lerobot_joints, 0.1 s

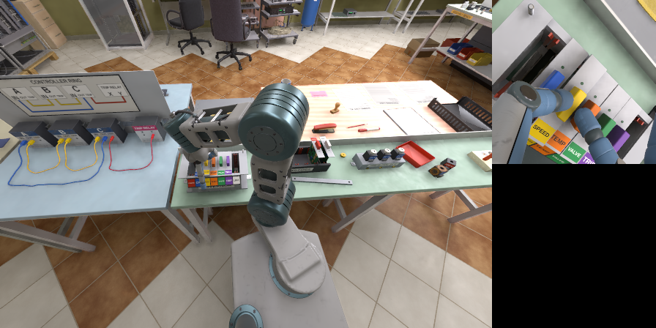R joints -22 -39 -2 126 27 44 132, 473 279 180, 36 -4 -93, -5 -100 2, 9, tips 0 -14 157, 124 0 139, 0 14 157, -124 0 138. Torso joints 575. Base. Camera 13 156 738, 59 -6 -81, -10 -99 0
{"j1.pos": -21.7, "j2.pos": -39.3, "j3.pos": -1.6, "j4.pos": 125.6, "j5.pos": 27.4, "j6.pos": 44.0, "j7.pos": 132.2, "grip.pos": 6, "thumb_x.pos": 0.0, "thumb_y.pos": -14.4, "thumb_z.pos": 157.0, "index_x.pos": 123.6, "index_y.pos": 0.0, "index_z.pos": 138.6, "middle_x.pos": 0.0, "middle_y.pos": 13.8, "middle_z.pos": 157.4, "ring_x.pos": -123.8, "ring_y.pos": 0.0, "ring_z.pos": 138.4, "t1.pos": 575.0, "forward.pos": 0.0, "left.pos": 0.0, "turn_left.pos": 0.0}

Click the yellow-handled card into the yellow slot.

{"j1.pos": -21.7, "j2.pos": -39.2, "j3.pos": -1.1, "j4.pos": 126.2, "j5.pos": 26.9, "j6.pos": 43.0, "j7.pos": 132.8, "grip.pos": 1, "thumb_x.pos": 0.0, "thumb_y.pos": -11.2, "thumb_z.pos": 157.0, "index_x.pos": 123.9, "index_y.pos": 0.0, "index_z.pos": 138.2, "middle_x.pos": 0.0, "middle_y.pos": 8.8, "middle_z.pos": 157.4, "ring_x.pos": -123.9, "ring_y.pos": 0.0, "ring_z.pos": 137.9, "t1.pos": 575.0, "forward.pos": 0.0, "left.pos": 0.0, "turn_left.pos": 0.0}
